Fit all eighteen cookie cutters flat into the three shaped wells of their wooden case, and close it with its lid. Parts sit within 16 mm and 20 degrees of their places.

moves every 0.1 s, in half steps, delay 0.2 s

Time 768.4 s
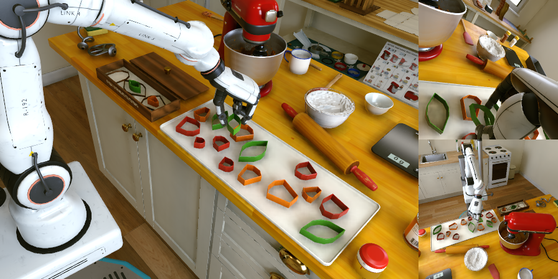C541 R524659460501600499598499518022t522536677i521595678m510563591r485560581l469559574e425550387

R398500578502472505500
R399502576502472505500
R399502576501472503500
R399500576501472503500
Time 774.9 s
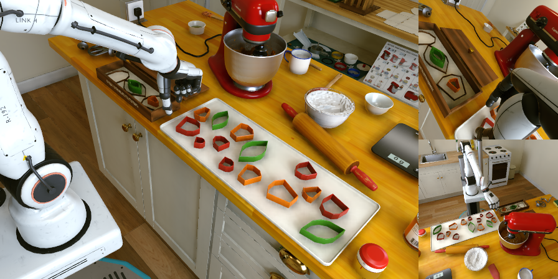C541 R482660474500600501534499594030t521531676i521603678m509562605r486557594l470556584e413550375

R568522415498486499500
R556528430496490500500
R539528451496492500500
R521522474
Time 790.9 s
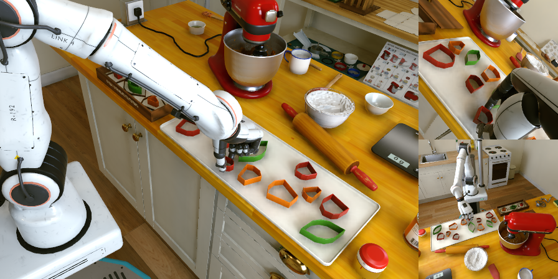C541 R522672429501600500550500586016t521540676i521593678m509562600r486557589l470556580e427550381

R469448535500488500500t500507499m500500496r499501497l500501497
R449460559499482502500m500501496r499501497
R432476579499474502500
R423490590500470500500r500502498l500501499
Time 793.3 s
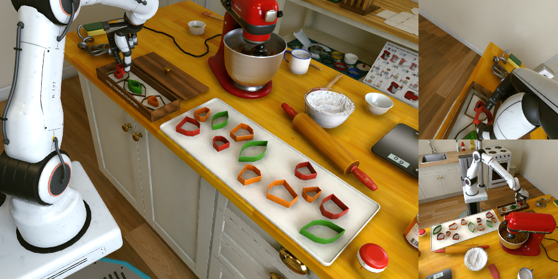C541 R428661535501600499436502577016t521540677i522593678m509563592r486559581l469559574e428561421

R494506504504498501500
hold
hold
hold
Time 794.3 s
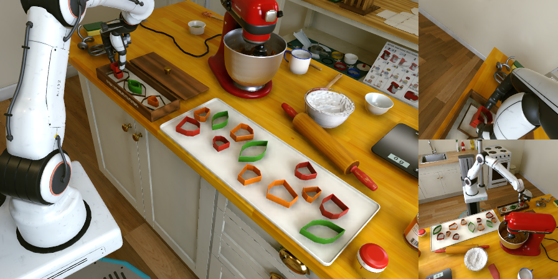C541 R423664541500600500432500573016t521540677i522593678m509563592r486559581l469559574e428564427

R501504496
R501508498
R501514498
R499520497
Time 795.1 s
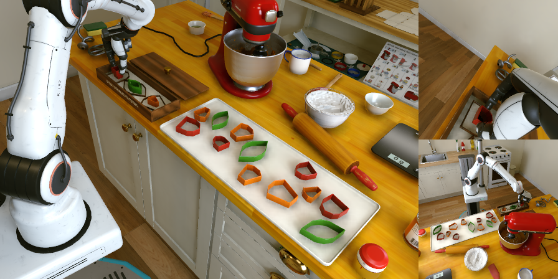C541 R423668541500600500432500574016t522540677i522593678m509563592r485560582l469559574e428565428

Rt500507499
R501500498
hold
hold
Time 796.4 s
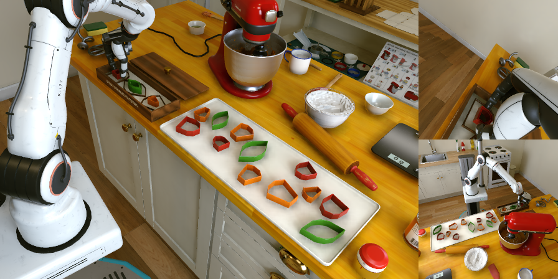C541 R423671541500600501432500573020t522538677i522595678m509563592r485560582l469559574e428566428

R526460474498498499500i500502500m500497506r501496505l501496505
R543472457m500498505r500500507l501497505
R562486436m500500503l501498504
R576494423m500500503r500501505l501500502
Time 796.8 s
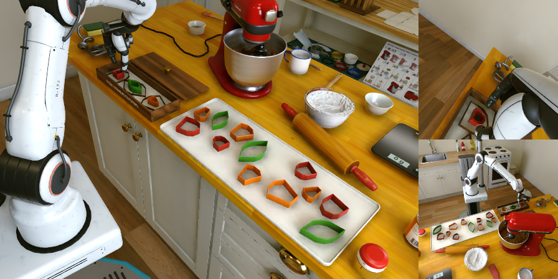C541 R426662539500600501432500573025t522534677i522600678m509560598r486556586l469556577e428563424

R583498417500498500500m500501503r500500503l501500503
R586498414m500501503
R587498412496498500500
R587498412496498500500m499501502l500501502
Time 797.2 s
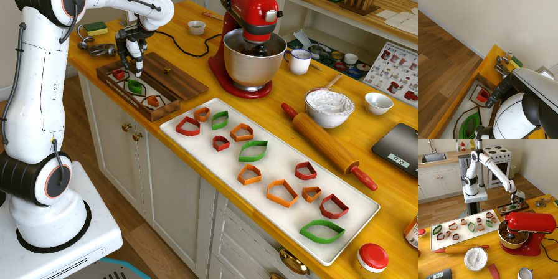C541 R442660524500600502431499573025t522534677i522600678m509560602r486557593l470555582e431559415

R588500414m499501502
R586500414496498499500
R587500412m500501501
R586500414496498500500
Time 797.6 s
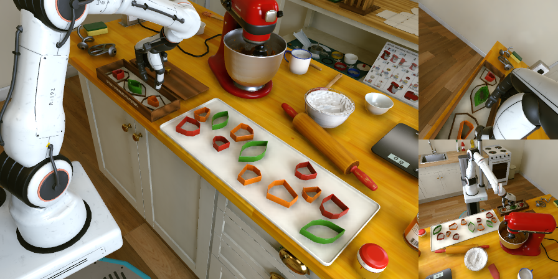C541 R461660506500600502431499572025t522534677i522600678m509561604r486557594l470555585e435556407

R589500413496496500500
R588500414
R589500413
R587502412
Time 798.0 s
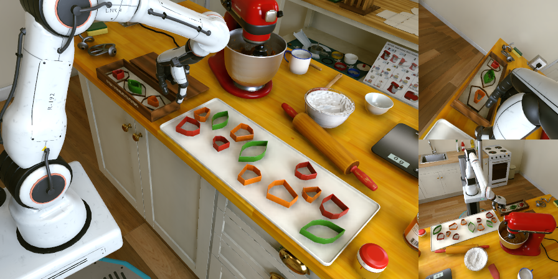C541 R480660488500600502429499571026t522534677i522600678m509562605r486557594l470555585e440556402

R587504412496498499500
R586510414
R581518420496498499500
R571526429
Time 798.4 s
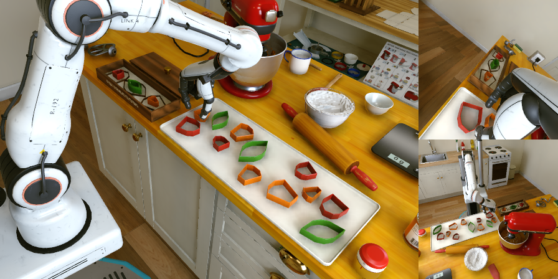C541 R500660469500600501429499570026t522534677i522600678m509562605r486557594l470555585e447558398

R551528447497498501500
R534524464
R516516483
R502508494
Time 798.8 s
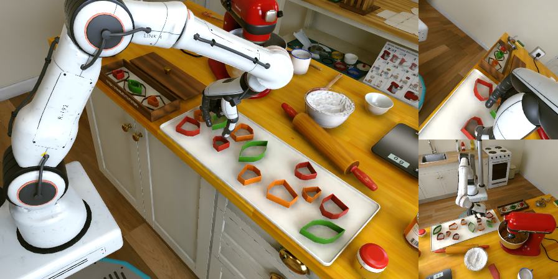C541 R515665455499600501428499569026t522534677i522600678m509562605r486557594l470555585e457562397

hold
R498500499499500497500
hold
hold
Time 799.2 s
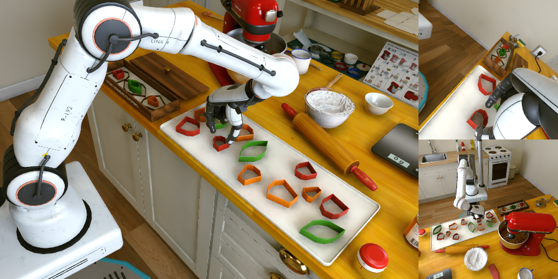C541 R518667452500600500428500569026t522534677i522600678m509562605r486557594l470555585e459563397

hold
hold
hold
R496498499
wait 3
R498498499t500496500i500503500
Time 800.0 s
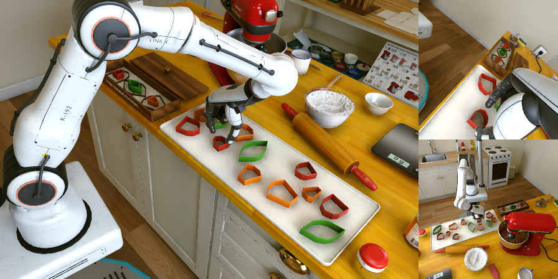C541 R518668453500600500428500569026t522534677i522600678m509562605r486557594l470555585e459563397

hold
R497500501
R498504499
R498510499
R499516497503502499500
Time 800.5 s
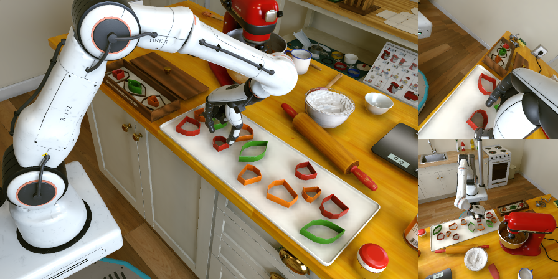C541 R517668453500600500428500569031t522530677i522603678m509562605r486557594l470555585e459563397

R497520497
R497518497
R498512499
R498506499
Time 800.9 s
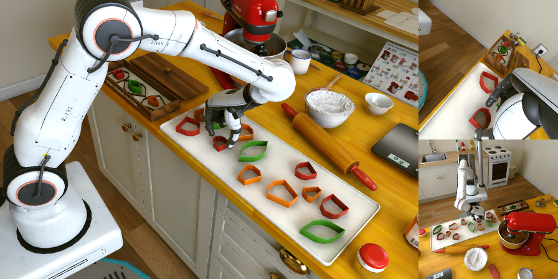C541 R517672453501600501429500570031t522530677i522603678m509562605r486557594l470555585e460563397

R498502499
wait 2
Rt500506500i500494500
hold
Rt499506500i499493500
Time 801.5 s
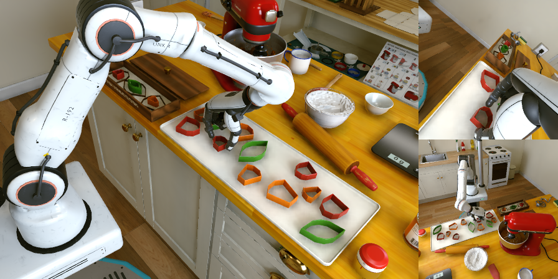C541 R517673453501600501428500570031t522530677i522603678m509562605r486557594l470555585e460564397

Rt500501499i500497499
Rt500504499i500494498m500500498r500500498l500500498
Rt501507499i501493498m500499495r500500496l501500496
R499496497m500500495r500500496
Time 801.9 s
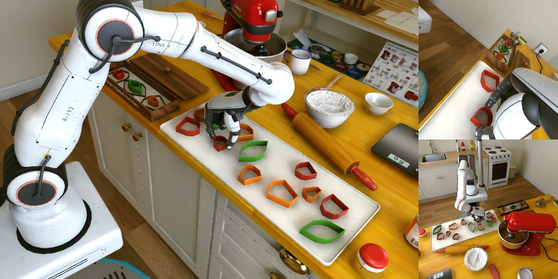C541 R517673453501600501428500570025t521534677i522598678m509562605r486557594l470555585e460564397

R499490497m500500495r500500496l501501496
R498478499m500500496r500500496l501501496
R498462499m500500496r500501496
R491452507500502500500m500500496r500501496l500501497
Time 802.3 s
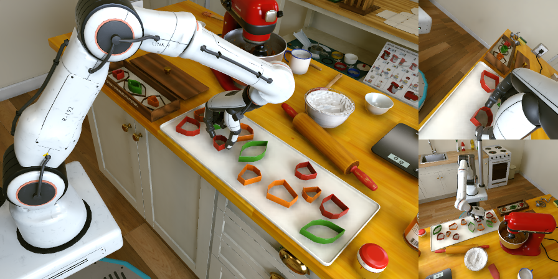C541 R517672453501600501428500570024t521534677i522597678m509562599r486557588l470556580e460563397

R477448519500508500500m500500496r499501497l500501497
R458454539497518501500
R438468559497528501500m500501497r499502498l500501498
R421480574500534500500
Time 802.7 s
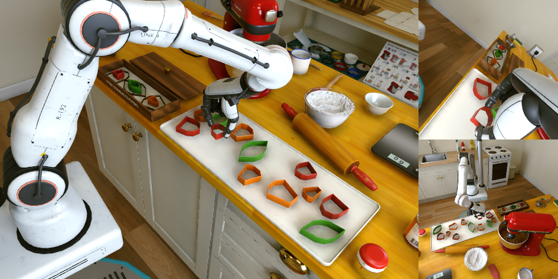C541 R514662456501600501432500573024t521534677i522597678m509562593r486558584l470558575e455560396

R413490579503536499500
R410496585503538499500
R410498585503538499500
R408498584503540499500
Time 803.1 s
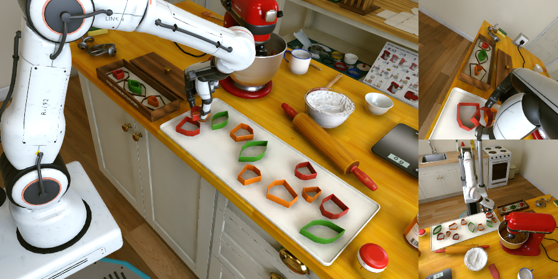C541 R497659472500600499453501588024t522534677i522597678m509563591r486559582l469559574e441554394

R409496582504540500500
R411496583505538498500
R418498577505534498500
R423498570505532498500
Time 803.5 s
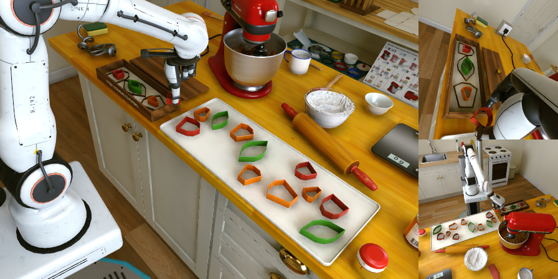C541 R477659491500600498481502598024t522534677i522597678m509563591r486559582l469559574e428551392

R433498561504530500500
R441498556503526499500
R445498551503524499500
R448498548503522499500
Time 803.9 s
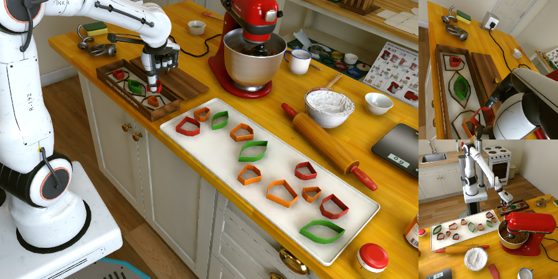C541 R461659506500600498505502600024t522534677i522597678m509563591r486559582l469559574e422551391

R449498547503520499500
R449498547503520499500
R448498548503522499500
R448500548503522499500
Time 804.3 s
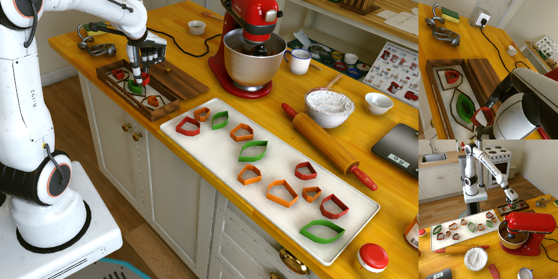C541 R449659516500600499522501598024t522534677i522597678m509563591r486559582l469559574e421551394

R448500548503522499500
R447502548503524499500
R438508557503526499500
R431514565503530499500
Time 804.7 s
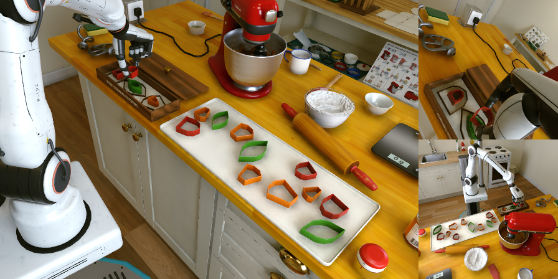C541 R438659528500600499538501592024t522534677i522597678m509563591r486559582l469559574e419552401

R442516554501526498500
R463514535500516500500
R481510514502508501500
R495504502
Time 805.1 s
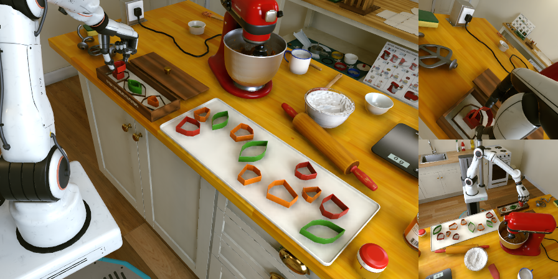C541 R425662540501600499556500583024t522534677i522597678m509563591r486559582l469559574e415557414

R499500497
hold
hold
R501498498
hold
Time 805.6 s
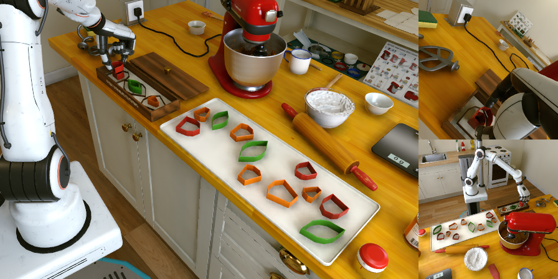C541 R423664541500600500557500582024t522534677i522597678m509563591r486559582l469559574e414558417

hold
R501498498
R503498497
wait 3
R500498500497502501500
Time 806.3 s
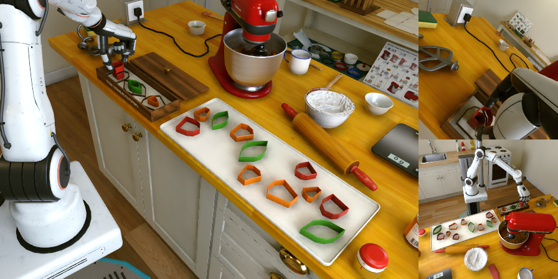C541 R424664541500600500557500582024t522534677i522597678m509563591r486559582l469559574e414558417

R502498501497504501500
R503500499
R501504496498500499500
R501510498
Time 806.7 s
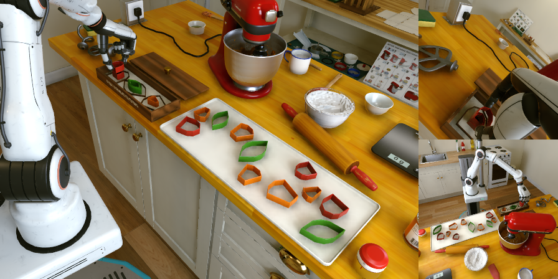C541 R424664542500600499559501581024t522534677i522597678m509563591r486559582l469559574e414559418

R501516498
R499520497
R499522497502498501500
R498522499
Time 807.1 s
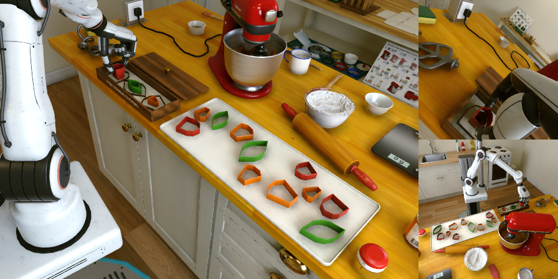C541 R424667541500600498559502581024t522534677i522597678m509563591r486559582l469559574e414559419

R501518498
R501512498
R501506498
hold
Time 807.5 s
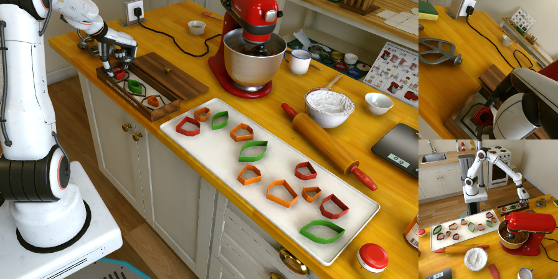C541 R424671542500600498558502582024t522534677i522597678m509563591r486559582l469559574e414560421

hold
Rt500503499i500497499
Rt501500500i500499500
Rt500499500i500501500
R501496498t500498500i500502500
R501484498t500498500i500502500
R501470496t500497500i500503500
R505456493500502500500m500499505r500499503l500499502
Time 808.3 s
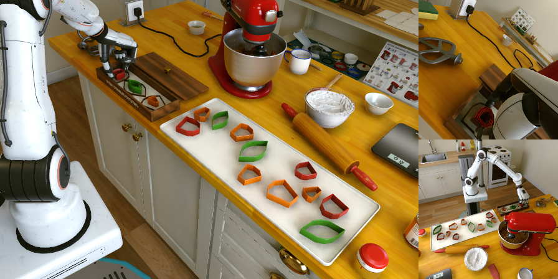C541 R424672542500600498558501582027t522533677i522599678m509563591r486559582l469559574e414560421

R513450488500506500500i500502500m500500508r500498506l500500504
R534458475500514500500m500500509r500499506l500499505
R556472456500526500500m500500508r500500505l500500504
R576486438498536499500m500499505r500501504
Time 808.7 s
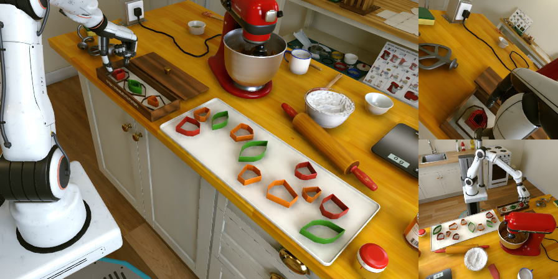C541 R425664541500600499560501580030t521530677i522602678m509562596r486558585l469558576e414558418

R590494426498542499500m500500503r500500503l500500502
R598498423498546499500m500500502r500500503l501500502
R598498421499546497500r500499502
R598498421499546497500r500499502l501499501
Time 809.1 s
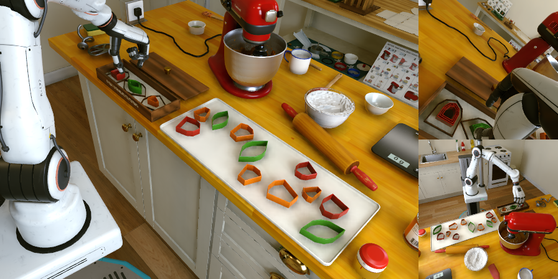C541 R441660529499600499578501563031t522530677i522603678m509561604r486558591l469558581e417555410

R598500423499546497500l500499501
R600500421496548499500l500499501
R598498421496546499500l501499501
R598500421497546497500l501499501
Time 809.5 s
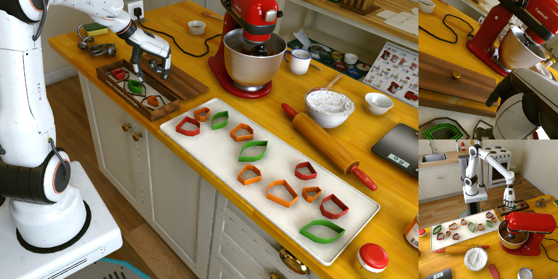C541 R462660512498600500595502532031t522530677i522603678m509561605r486557594l469557583e420553404

R599500419497548497500l501499501
R598500421497546497500
R601500420497546497500
R601502420497548497500
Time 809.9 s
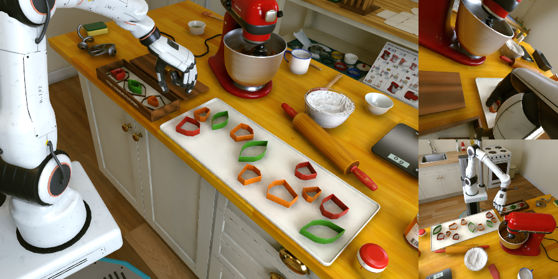C541 R484660496498600500600502498031t522530677i522603678m509561605r486557594l470556584e423553402

R598500421499548497500
R599500419496546499500
R598500421496546499500
R600500421497548497500
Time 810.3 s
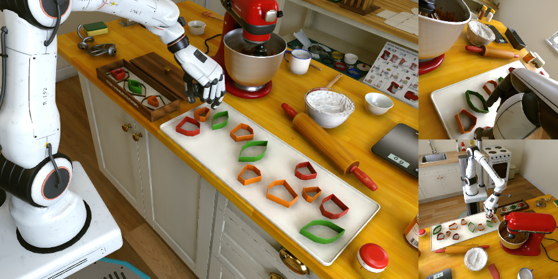C541 R506660479498600501593502463031t522530677i522603678m509561605r486557594l470555584e430554404

R601500420497548497500
R599500419497546497500
R598502421499546497500
R598502421499546497500
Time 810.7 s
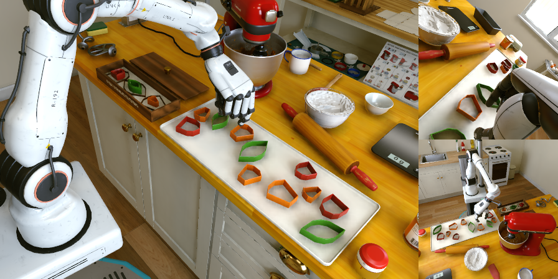C541 R528660463498600501574502433031t522530677i522603678m509561605r486557594l470555584e440558408

R599502419496546499500
R598504421496546499500
R596508422499546497500
R590516424499544497500
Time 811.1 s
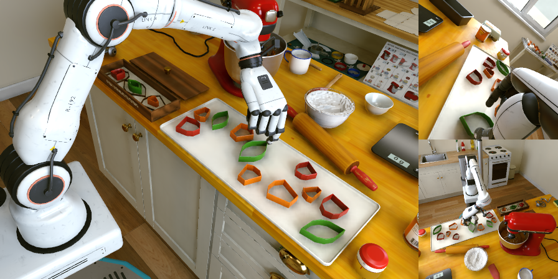C541 R550660446499600501547501412031t522530677i522603678m509561605r486557594l470555584e455565411

R580524433499538497500
R560528451499528497500
R539526466499518497500
R519516484499508497500
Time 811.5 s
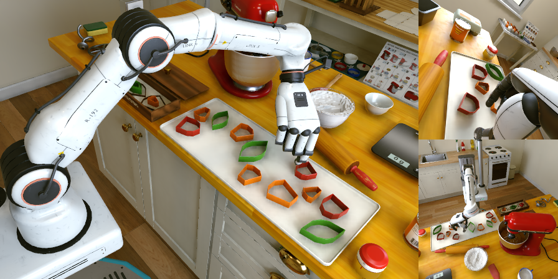C541 R570663431499600501515501401031t522530677i522603678m509561605r486557594l470555584e473579412

R504508495
hold
R498500499
hold
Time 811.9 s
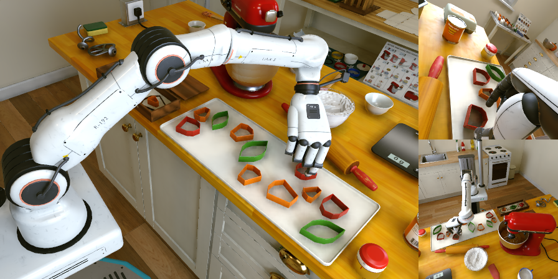C541 R576667427500600500507500400031t522530677i522603678m509561605r486557594l470555584e479586412

hold
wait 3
R496498499
hold
hold
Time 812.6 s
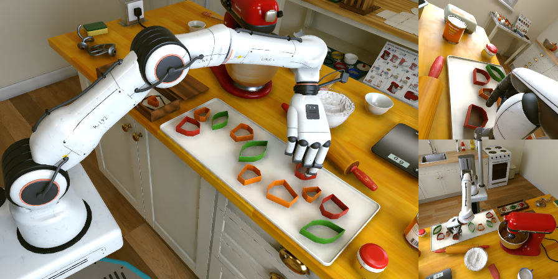C541 R576668427500600500507500400031t522530677i522603678m509561605r486557594l470555584e479586412

hold
R496498499500502500500t500499500i500502500
hold
R496500499502502501500
R496504499
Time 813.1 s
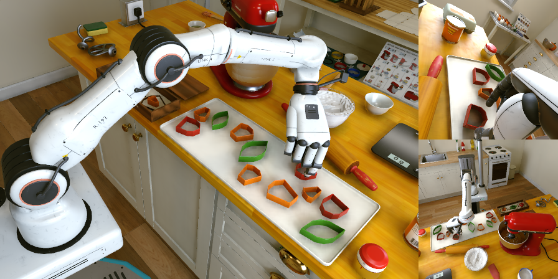C541 R576668427500600500506500400032t521529677i522604678m509561605r486557594l470555584e479585412

R496510499
R498516499
R498518499
R498516499
